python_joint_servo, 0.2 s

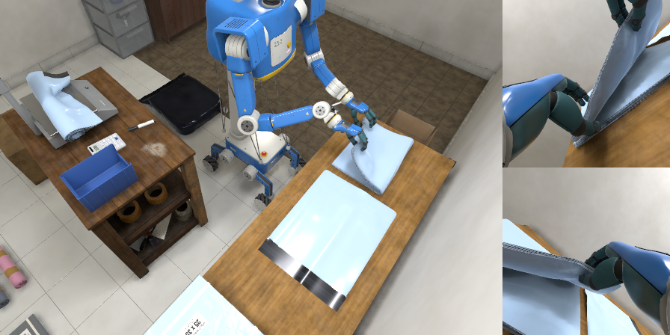R joints 15 16 -24 110 -20 -56 40, 638 -117 905, 58 -1 -81, 81 0 58, 8, tips 16 47 122, 21 70 126, 4 70 125. L joints 10 15 -34 110 -33 -54 51, 590 70 848, 57 0 -82, -82 1 -57, 47, tips 15 -16 124, 21 -78 125, 4 -78 126. Torso joints 604. Base. Camera 805 -1058 1967, -35 44 -83, 77 64 1
right.servo_j([0.269, 0.286, -0.422, 1.927, -0.343, -0.971, 0.701])
right.gripper.move(0.008)
right.move_thumb(0.016, 0.047, 0.122)
right.move_index(0.021, 0.070, 0.126)
right.move_middle(0.004, 0.070, 0.125)
left.servo_j([0.168, 0.264, -0.602, 1.913, -0.569, -0.947, 0.896])
left.gripper.move(0.047)
left.move_thumb(0.015, -0.016, 0.124)
left.move_index(0.021, -0.078, 0.125)
left.move_middle(0.004, -0.078, 0.126)
torso.move(0.604)
base.move(0.000, 0.000, 0.000)

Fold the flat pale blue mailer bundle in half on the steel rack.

right.servo_j([0.266, 0.286, -0.421, 1.932, -0.343, -0.971, 0.701])
right.gripper.move(0.000)
right.move_thumb(0.019, 0.070, 0.110)
right.move_index(0.021, 0.050, 0.119)
right.move_middle(0.004, 0.061, 0.122)
left.servo_j([0.201, 0.257, -0.588, 1.871, -0.552, -0.933, 0.896])
